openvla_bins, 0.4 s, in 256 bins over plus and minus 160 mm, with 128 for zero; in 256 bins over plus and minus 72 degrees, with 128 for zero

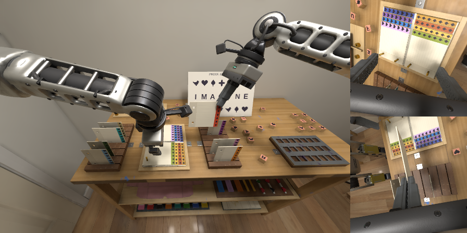R 150 -47 385, -40 80 44, -2 -49 87, 1. L -56 63 399, -1 44 90, 2 90 -44, 110. Base. Head -2 40. Camera 431, 0 -76 -65

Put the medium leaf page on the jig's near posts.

76 135 143 99 129 127 0 131 119 109 155 128 128 255 128 128 128 128 128
